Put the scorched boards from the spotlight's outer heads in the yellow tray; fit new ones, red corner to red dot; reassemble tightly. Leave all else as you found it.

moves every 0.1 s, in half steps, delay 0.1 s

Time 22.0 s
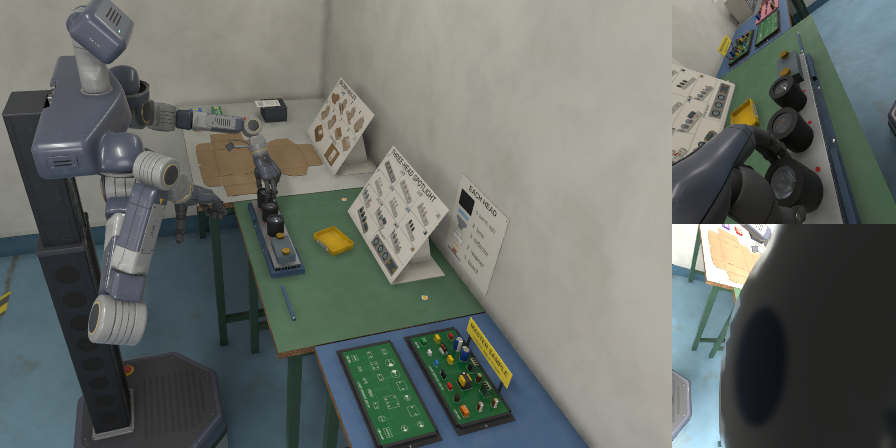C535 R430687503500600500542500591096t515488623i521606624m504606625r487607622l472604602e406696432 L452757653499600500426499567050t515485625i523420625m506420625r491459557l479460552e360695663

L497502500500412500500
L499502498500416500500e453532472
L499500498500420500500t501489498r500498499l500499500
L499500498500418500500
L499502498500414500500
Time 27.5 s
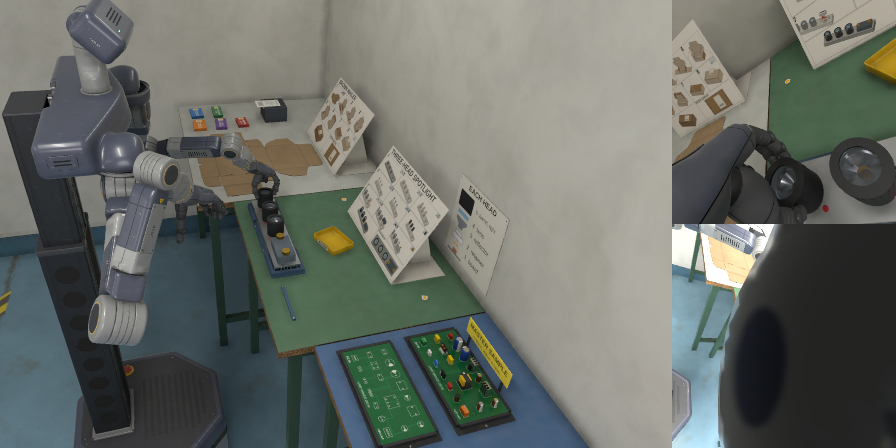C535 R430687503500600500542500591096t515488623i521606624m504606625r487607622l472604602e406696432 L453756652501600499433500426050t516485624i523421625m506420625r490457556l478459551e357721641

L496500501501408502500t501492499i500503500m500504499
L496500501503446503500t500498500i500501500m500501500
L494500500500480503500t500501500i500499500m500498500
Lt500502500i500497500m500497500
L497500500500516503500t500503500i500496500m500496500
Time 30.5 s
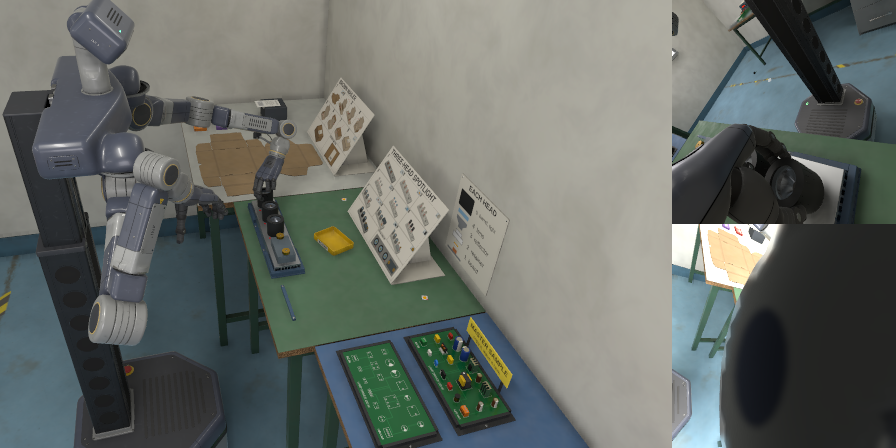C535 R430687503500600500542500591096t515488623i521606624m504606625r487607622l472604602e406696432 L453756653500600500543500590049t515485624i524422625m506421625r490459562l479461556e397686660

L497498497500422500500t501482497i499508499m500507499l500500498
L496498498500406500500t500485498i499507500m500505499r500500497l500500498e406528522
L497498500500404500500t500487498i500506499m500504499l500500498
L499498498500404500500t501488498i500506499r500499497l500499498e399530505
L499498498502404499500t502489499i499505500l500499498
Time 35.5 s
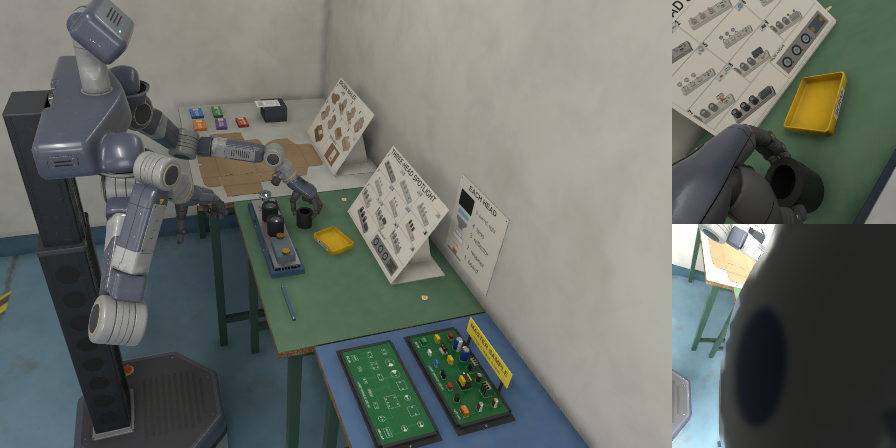C535 R430687503500600500542499591096t515488623i521606624m504606625r487607622l472604602e406696432 L489767638500600500401500511050t515485624i523421625m506420625r489457556l478458551e386711648

Lt500501500i500499500m500499500
L498502501500502500500t500502500i500498500m500498500
Lt500503500i500497500m500497500
Lt500504500i500496500m500495500
L497498500t500505500i500495500r500500503l500502504
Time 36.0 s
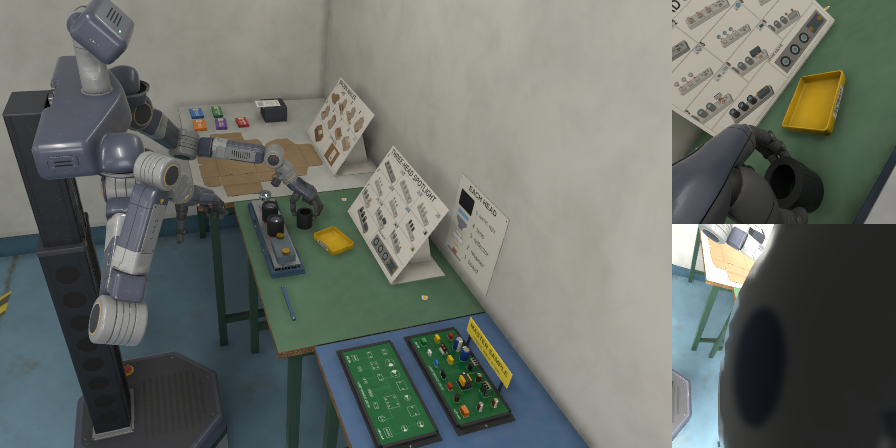C535 R430687503500600500542499591096t515488623i521606624m504606625r487607622l472604602e406696432 L489767638500600500401500512058t515489624i523417625m506416625r489457556l478458551e386711648

Li500496500r500501504l500501503
Lr500502507l501502506
Lr500501504l501501504
Lr500499503l501501504
Lr500500502
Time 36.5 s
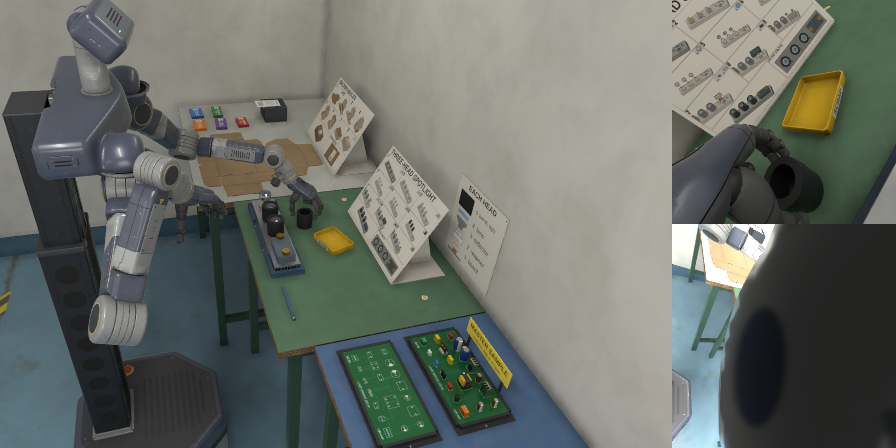C535 R430687503500600500542499591096t515488623i521606624m504606625r487607622l472604602e406696432 L489767638500600500401500512064t515493624i524414625m506414625r490459563l478461558e386711648

hold
Ll500500501
Lr500501501
L497494500
L497478500r500500501e501488510
L497458500e501482517
L496444498500504500500
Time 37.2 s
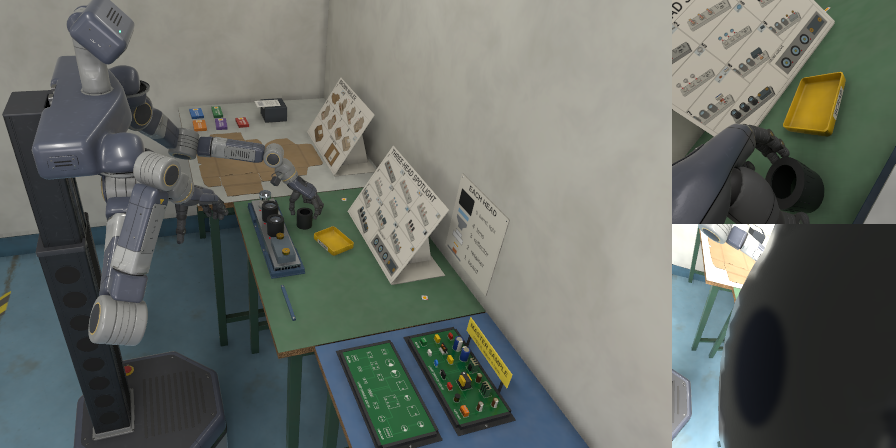C535 R430687503500600501542499591096t515488623i521606624m504606625r487607622l472604602e406696433 L489764638500600500401500512065t515493624i524414625m506414625r490460566l478461560e386709650

L493442495500514500500
L486450486500534500500
L479460478500554500500
L475470474500568500500
L473476471498576501500
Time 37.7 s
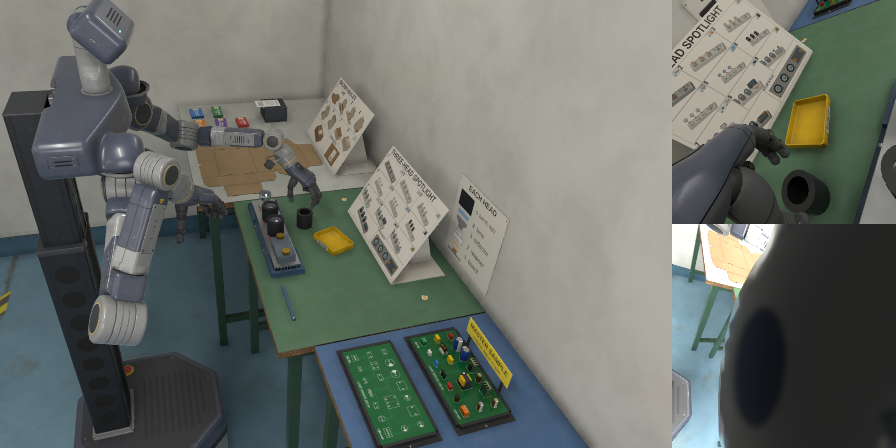C535 R430687503500600500542499591096t515488623i521606624m504606625r487607622l472604602e406696432 L486751635500600501409500542065t515493624i524414625m506414625r490459566l478461560e386703654

L470480468498580501500
L470486468500582500500e538474502
L470490468500580500500e544472499
L470492468498580501500e550472491
L470492468498580501500e554474486
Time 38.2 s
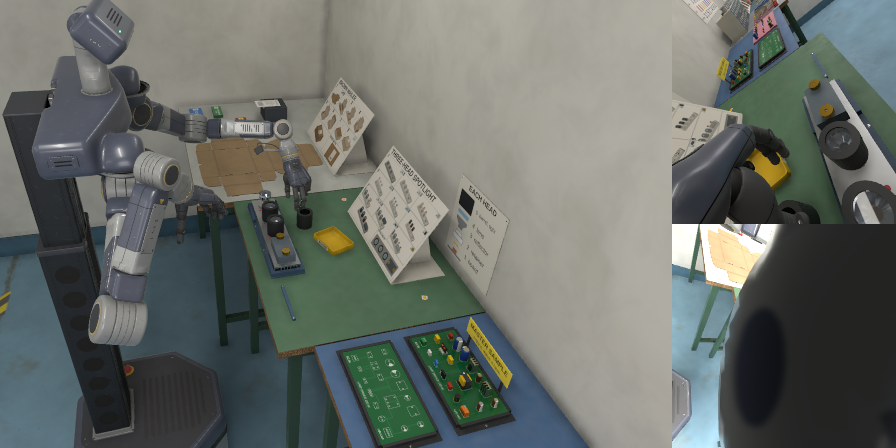C535 R430687503500600500542499591096t515488623i521606624m504606625r487607622l472604602e406696432 L478747626500600501464500593065t515493624i523414625m506414625r490459566l478461560e397697654

L470494468500580500500e555474482
L470496468500580500500e554476477
L470498468501578502500e552476474
L470500471501576502500e548480473
L472500474500570500500e543484474
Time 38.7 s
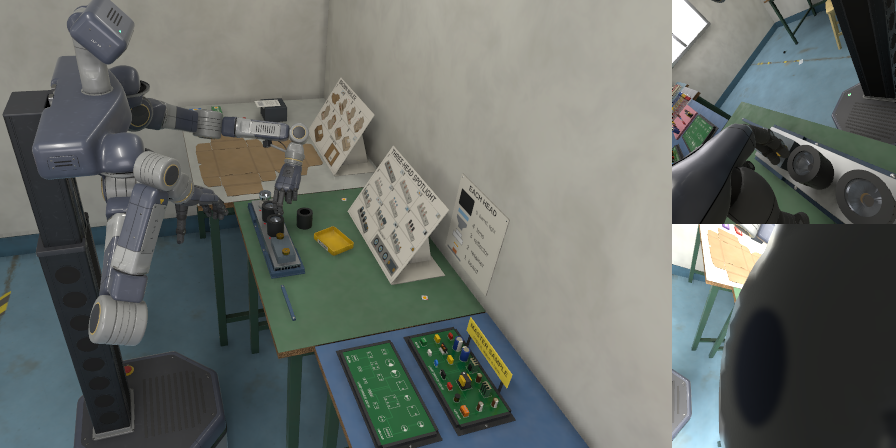C535 R430687503500600500542499591096t515488623i521606624m504606625r487607622l472604602e406696432 L470745617500600500539500592065t515493624i523414625m506414625r490459566l478461560e410691648

L479502478500556500500e533488477
L483504483500540500500e524492482
L489512491500524500500
L495518497500510500500
L496514501
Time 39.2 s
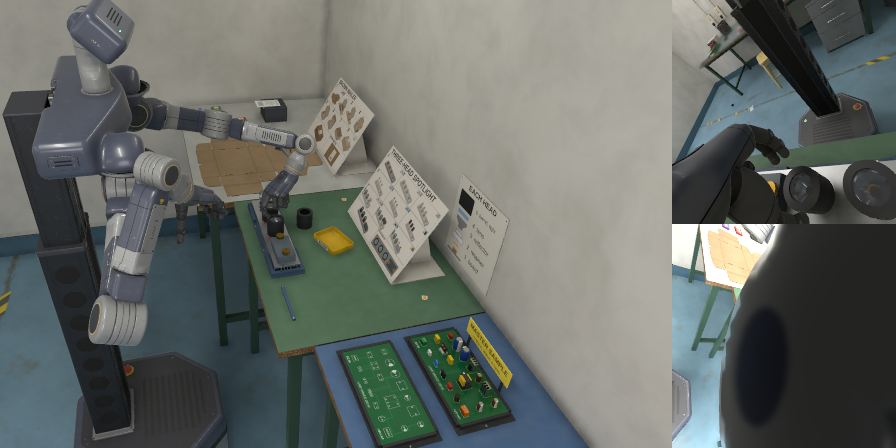C535 R430687503500600501542499591096t515488623i521606624m504606625r487607622l472604602e406696433 L466748612501600500572500569065t515493624i523414625m506414625r490459566l478461560e415689644

hold
L497500500500500500500
hold
L497500500
L497512500
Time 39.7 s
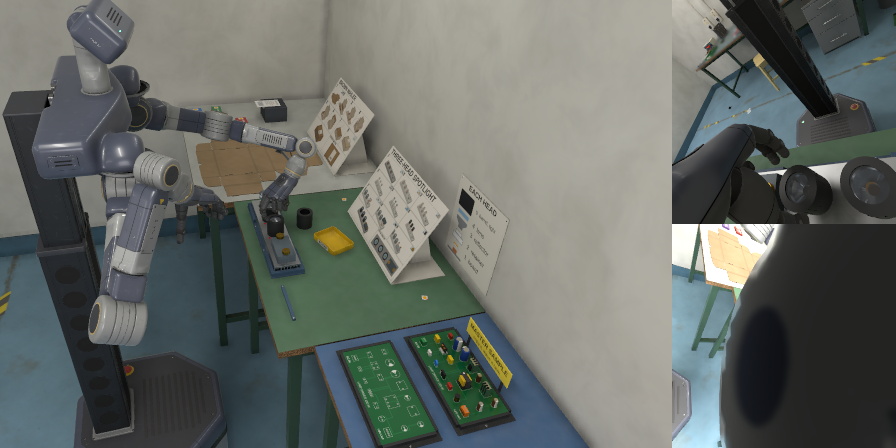C535 R430687503500600500542499591096t515488623i521606624m504606625r487607622l472604602e406696433 L466749613500600500573500569065t515493624i523414625m506414625r490459566l478461560e415690644

L497524500501500502500
L496528498
L499528498
L498524501
L497518500
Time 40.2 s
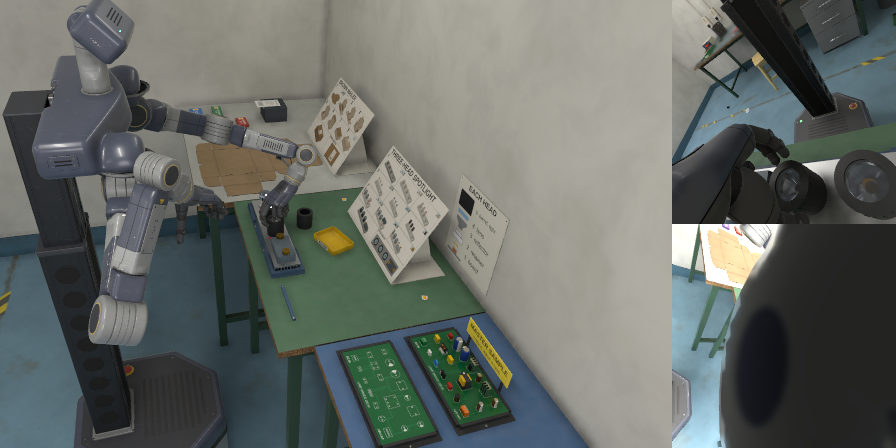C535 R430687503500600500542499591096t515488623i521606624m504606625r487607622l472604602e406696433 L466756612499600501573500569065t515493624i523414625m506414625r490459566l478461560e415692642

L497508500
hold
hold
Lt500491500i500509500m500508500
L497500500t500487500i500512500m500512500
Lt500488500i500512500m500512500
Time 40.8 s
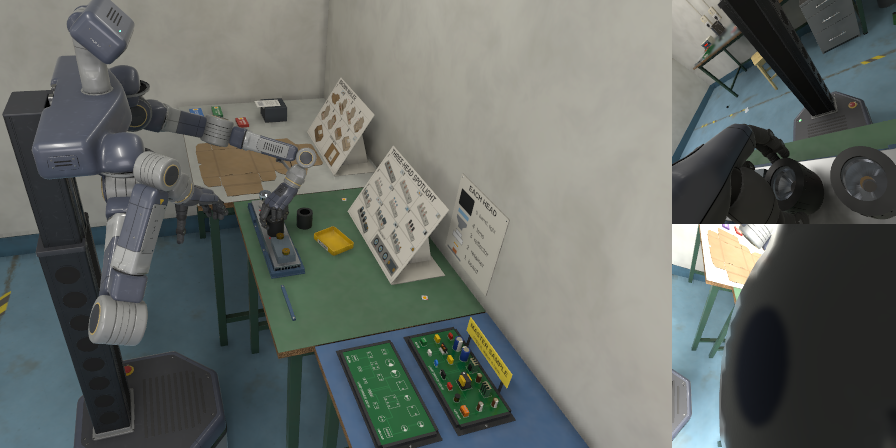C535 R430687503500600500542499591096t515488623i521606624m504606625r487607622l472604602e406696433 L466757612500600500573500569055t515488624i524419625m506418625r490459566l478461560e415693641

Lt500495500i500501500m500500499
L498500501t501482497i499505499m500505498r500500498l501499498
Lt502470494i499510498m500510497r500500497
Lt502469493i499513498m500513497r500500497l501500497
Lt502468492i499517497m500517496r500500497l501500497
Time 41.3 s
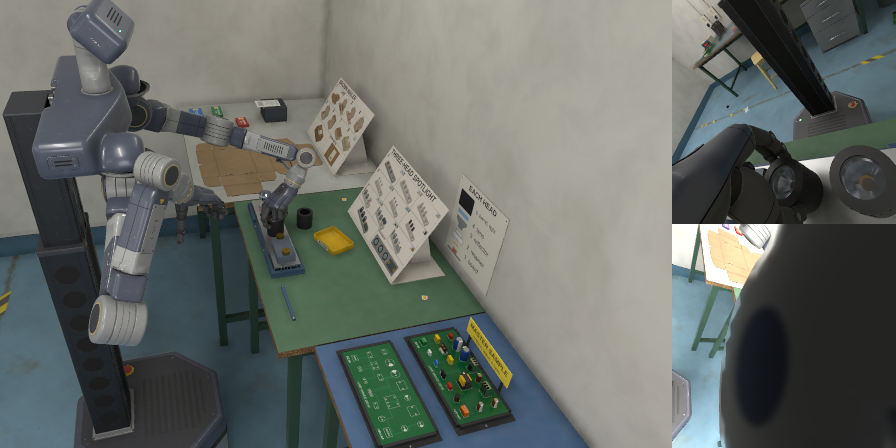C535 R430687503500600500542499591096t515488623i521606624m504606625r487607622l472604602e406696433 L466758613500600501573500569049t516485624i524422625m506421625r490459563l479460557e415693641

Lr500500497
Lr500500497l500500498
Lr500499497l500500498
hold
L497500500500492500500t502467491r500499497l500499498
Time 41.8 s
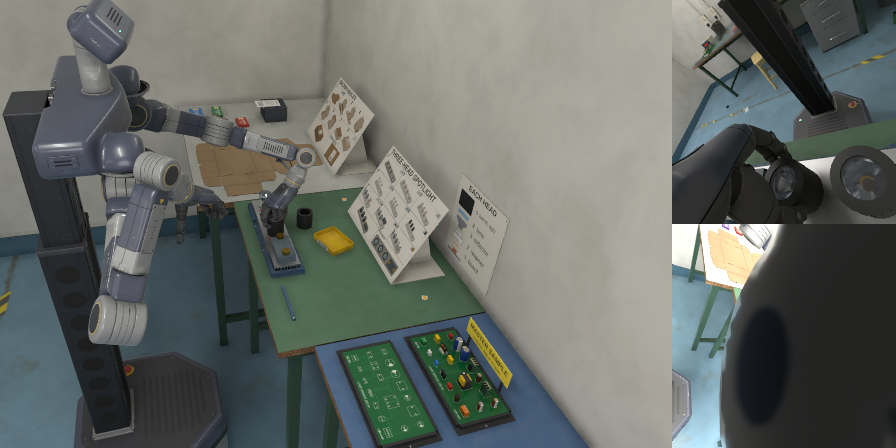C535 R430687503500600500542499591096t515488623i521606624m504606625r487607622l472604602e406696433 L466758612500600501573500569048t516485625i524423625m506422625r490459559l479460554e415693641

L497500500500454500500
L497500500499414498500e431534543
L497500500499396498500t506467492i497515497r500499499l500499499
L499500498500392500500e398550534
L500500500500392500500
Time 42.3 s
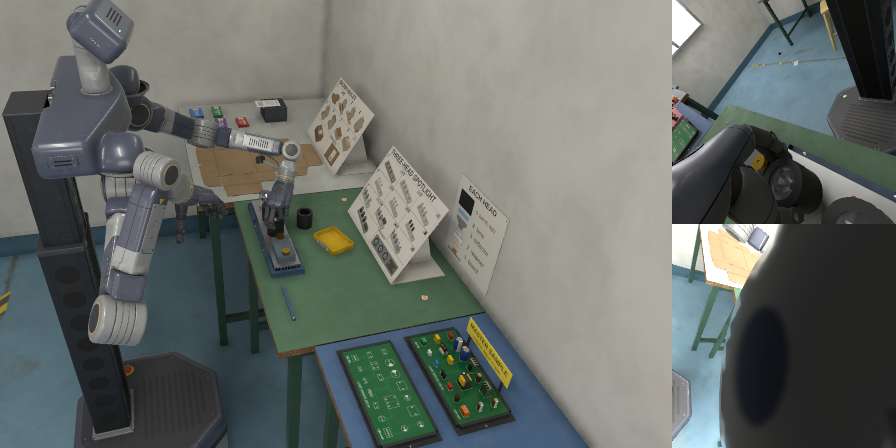C535 R430687503500600500542499591096t515488623i521606624m504606625r487607622l472604602e406696432 L465758612499600500507500600048t514485624i524423625m507421625r490458556l478459551e397702650

L498500501502392499500
L498500501502392499500e401550492
L497500503500392500500
L497502503500394500500
L497500500500394500500
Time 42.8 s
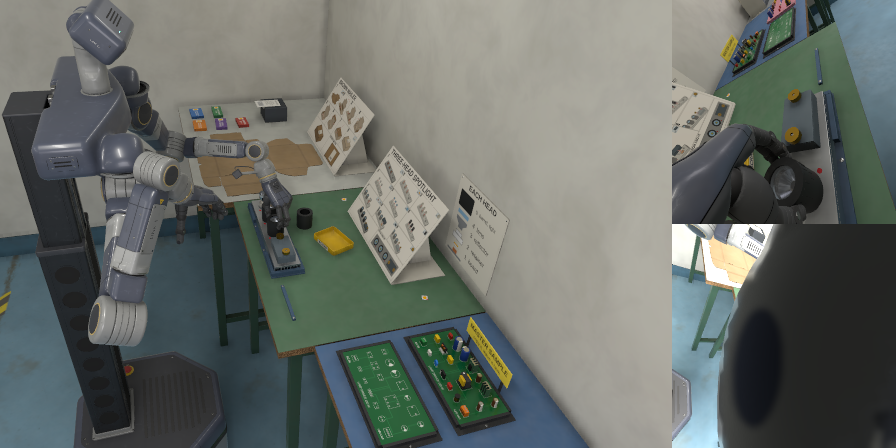C535 R430687503500600501542499591096t515488623i521606624m504606625r487607622l472604602e406696432 L466758612499600500418500557048t515485625i524422625m506421625r490458556l478459551e371717646

L498500501500392500500
L498500501500392500500t504468491r500499499
L498500501501392502500
L497500503503392503500
L496500501503392503500e558506469
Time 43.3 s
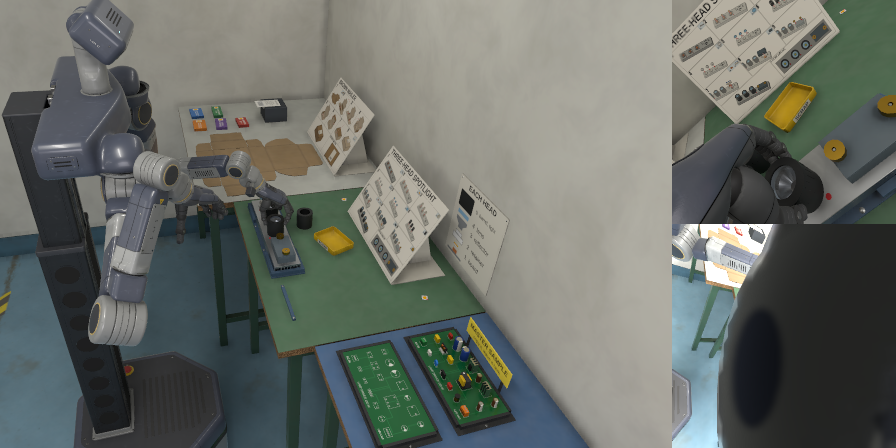C535 R430687503500600500542499591096t515488623i521606624m504606625r487607622l472604602e406696432 L466757612500600499409499459048t517485624i524422625m506421625r490457556l478459551e370730624

L496500501503400500500t502475495i498513498m499512497
L496500501503436500500t500492499i499505499m500504499
L496498501501472502500t499501500i500499500m500499500
Lt499502500i500498500m501498500
L496500501500506500500t499503500i500497500m500497500
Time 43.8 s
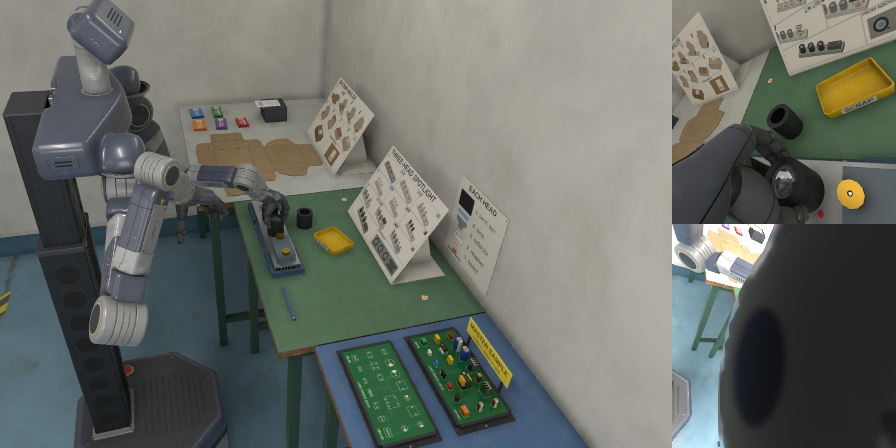C535 R430687503500600500542499591096t515488623i521606624m504606625r487607622l472604602e406696432 L466757612500600500441500420053t517487625i524420625m506419625r490457556l478459551e381729622

L496500501500546500500t499504500i500497500m500496500e460506505
L497500500498588501500t499508500i500492500m500492500r500502504l500501502
L497500500497606500500t499506500i500494500m500496500l501502505e433502517
L498498501499608498500t499502500i500498500r500502507l500501504
L498498501499608498500r500500504e477466575
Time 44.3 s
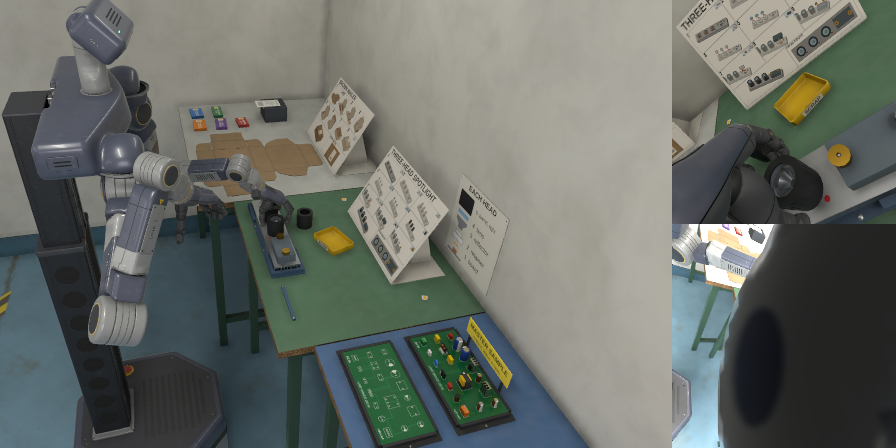C535 R430687503500600501542499591096t515488623i521606624m504606625r487607622l472604602e406696432 L465757612499600500402499482067t516494625i524412625m506413625r490459561l478460555e368729627

L498500501499608498500r500500504l500500502
L498500501499608498500
L497498500497606500500r500500502
L498496501497606500500r500500502l500500502
L498496501497608500500
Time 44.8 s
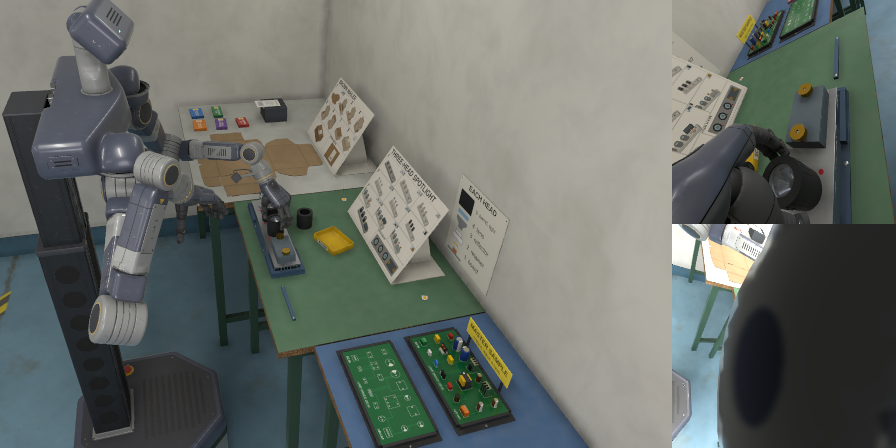C535 R430687503500600500542499591096t515488623i521606624m504606625r487607622l472604602e406696432 L465758613499600501434498575066t516494625i524413625m506413625r490459565l478460558e376713649

L500496500497608500500
L502496499497608500500l501500501
L500496497497608500500l501501501
L499498498500606500500t499497500i500503500m500503500e607444475
L499498498500606500500t500494500r500500499l500500499
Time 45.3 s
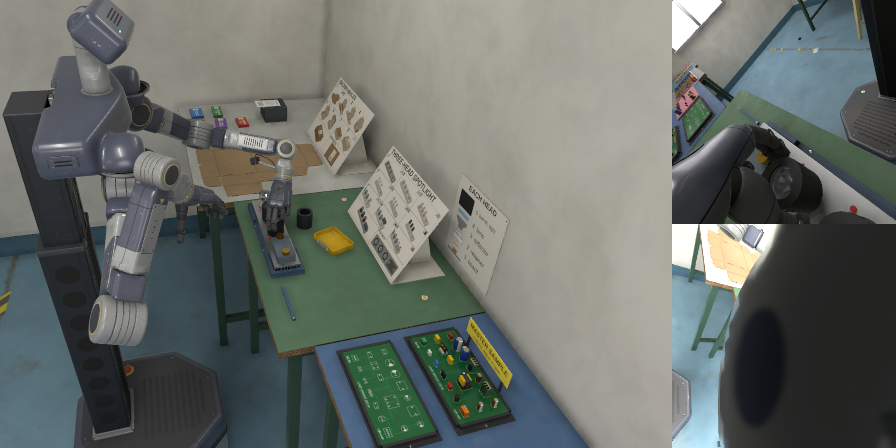C535 R430687503500600500542500591096t515488623i521606624m504606625r487607622l472604602e406696432 L465758612500600500530500595064t515493625i524414625m506414625r490459566l479461560e403698649

L500498500500600500500t500498500i500503500m500503500r500501500l500499500
L499498498500564500500t500496500i500505500m500505500l500500501
L497498500500526500500t500496500i500505500m500505500l500500501
Li500505500m500505500
Lt500495500i499502500m500502500l500500499
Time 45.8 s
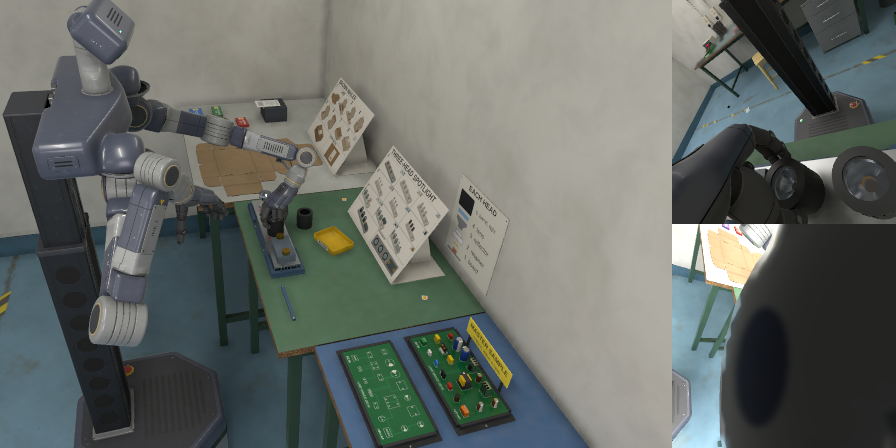C535 R430687503500600500542499591096t515488623i521606624m504606625r487607622l472604602e406696433 L466757612500600500573500568053t515488625i524421625m506420625r490460566l479461560e415693641

Lt501484498i499507499m500506498r500500498l500500497
Lt502472494i499512498m500512496r500500497l501500497
Lt502472494i499513498r500500497
Li499514498m500513497r500500497l501499497
L497498500500476500500t502479497i499511499m500511499r500500497
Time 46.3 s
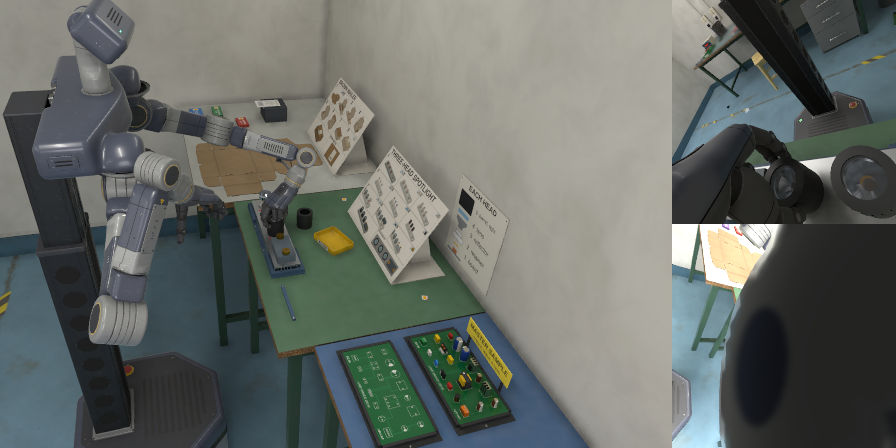C535 R430687503500600500542499591096t515488623i521606624m504606625r487607622l472604602e406696433 L466757612500600500573500569049t515485624i524422625m506421625r491460563l479460556e415693641

L497500500500432500500t502483497i499509499m500509499r500500497l500500498e447522537
L496500501499402498500t501486498i499507499m499507499r500500497l500500498
L496500501500394500500t501489499i499506500m499506499l500500498
L496500501500394500500t502490499i499505500m500505499r500499497l500499498e396548529
L498500501502392499500t502491499l500499498
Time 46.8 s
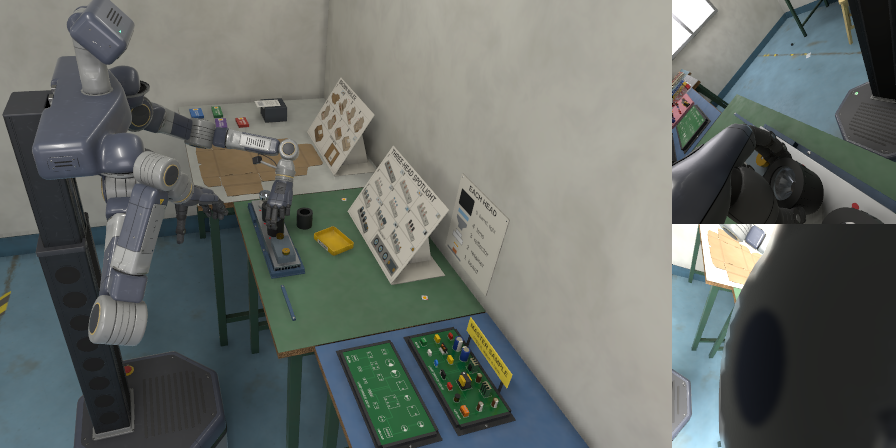C535 R430687503500600501542499591096t515488623i521606624m504606625r487607622l472604602e406696432 L466757612499600500496500600050t514487624i524422626m506421625r491460558l479460553e394703651

L497502503502392499500i499505499m500505499r499499499
L497502503502392499500r499499499l500499499e406548488
L496502501503394500500t502489499i499506499m500506499r499498499
L496500501501396502500t503487499i499508500m500508499
L497500500500396500500t503487498i499509499
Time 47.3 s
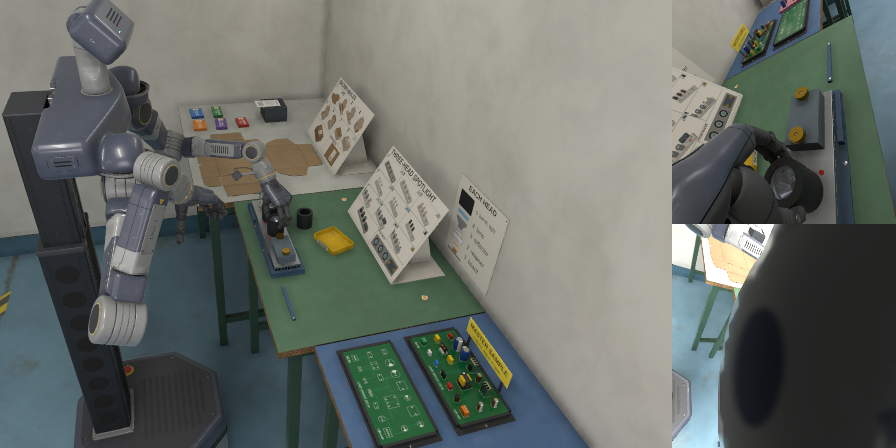C535 R430687503500600500542499591096t515488623i521606624m504606625r487607622l472604602e406696432 L466757612499600500413499549050t515485624i524421625m506420625r490458556l478458551e370716646

L497500500502396499500m500509498r500499499
L497500500503394500500t502488499i499508499
L498500501504392502500m500508498
L496500501503392503500t501488499m500507499
L496500501501392502500i499507499e568504471
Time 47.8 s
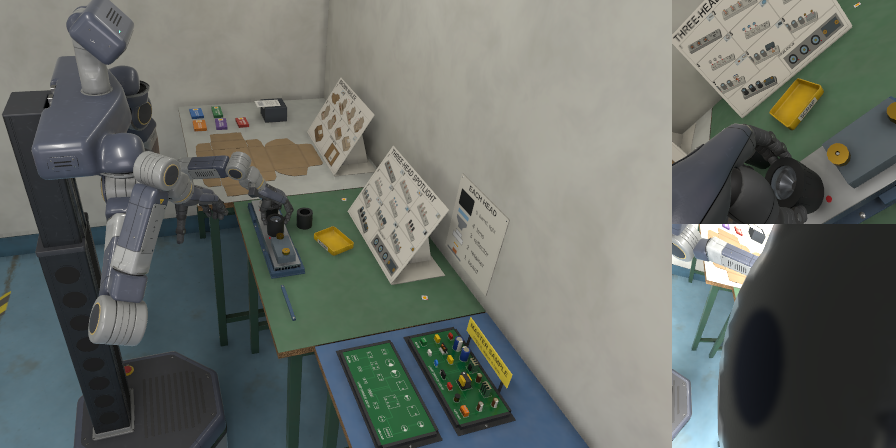C535 R430687503500600500542499591096t515488623i521606624m504606625r487607622l472604602e406696432 L466757612500600499412499452050t516486625i524421625m506421625r490457556l478458551e371729625

L496500501503412500500t500494499i499504499m500504499
L496500501503452500500t500499500i500501500m500501500
L496500501501482502500t500501500i500499500m500499500
Lt500503500i500498500m500498500
L497500500501520502500t500504500i500496500m500496500
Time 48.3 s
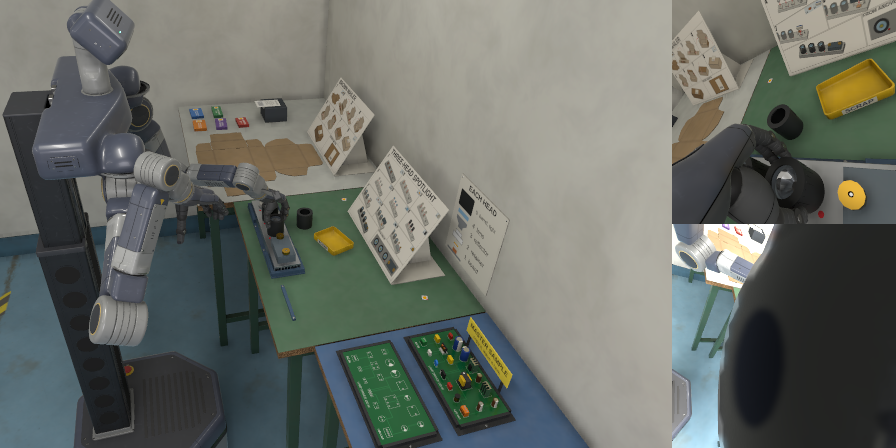C535 R430687503500600500542499591096t515488623i521606624m504606625r487607622l472604602e406696432 L466757612500600500441500420054t516488625i524419625m506419625r490457556l478458551e381728623

L497500500501564502500t500506500i500494500m500494500r500501502l500501501e448506507
L496500501500596500500r500501504l500502504
L497498503499606498500t499502500r500503504l501503504e438494532
L498496501499608498500r500501506l501501505
L498498501499606498500r500500504
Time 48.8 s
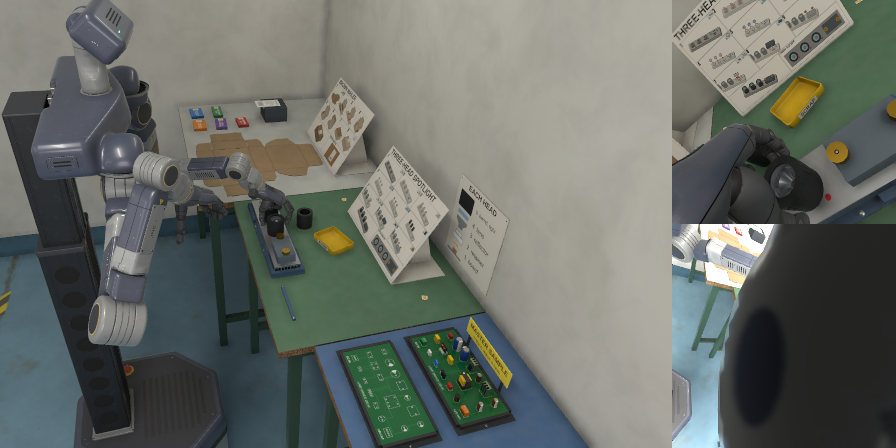C535 R430687503500600501542499591096t515488623i521606624m504606625r487607622l472604602e406696432 L465757612499600500400499490065t515493625i524413625m506414625r490460561l479461556e367727631

L498500501499604498500r500500504l500500503
L497500503498602501500r500500502
L497498503498602501500r500500502l500500502
L498496501497604500500
L500496500496608498500
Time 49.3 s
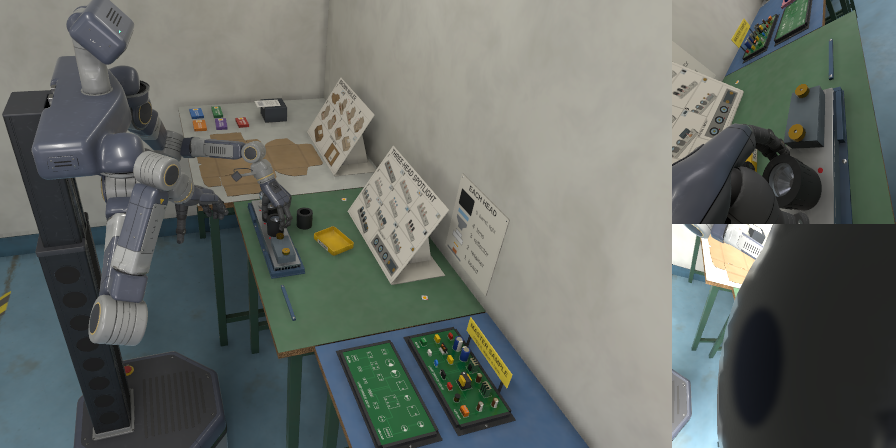C535 R430687503500600500542499591096t515488623i521606624m504606625r487607622l472604602e406696432 L465758613499600501437498577065t515493625i524413625m506413625r490459565l478461559e377711651

L502496499496608498500
L500496497497608500500
L499496498500608500500e609444483
L499498498500606500500i499501500
L500498500500606500500t500493500i499504500m500503500l501500499
